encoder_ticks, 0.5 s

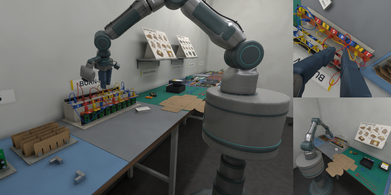R joints -32 46 80 -27 49 36, 657 291 1006, 30 -22 -93, -18 94 -28, 20. Torso joints 244. Base. Camera -16 880 1177, 53 -80 -27, -83 -55 0
1684,2569,2956,1739,2605,2460,20,244,0,0,2048

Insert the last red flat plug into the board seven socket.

1699,2431,3228,1502,2573,2293,26,244,0,0,2048
